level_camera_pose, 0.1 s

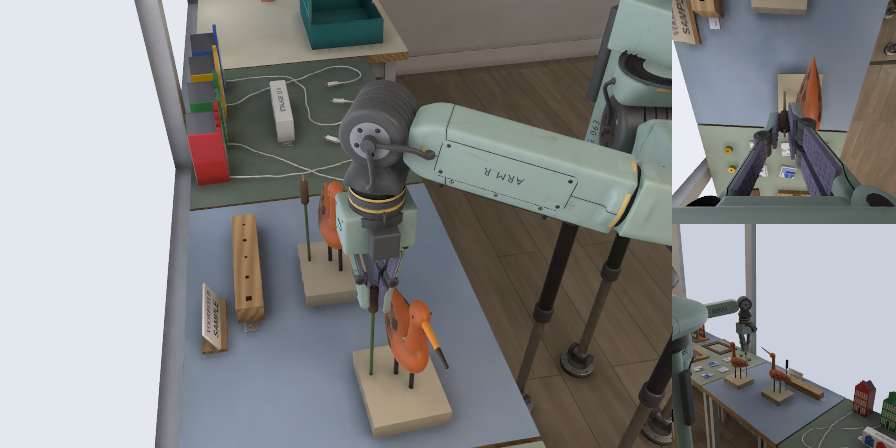R 31 563 528, -2 100 -1, 98 2 20, 10. Camera 1522, -2 65 76, 100 3 0
R508641382498600499598502520010

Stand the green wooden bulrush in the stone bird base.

R508642382497600499598503520000
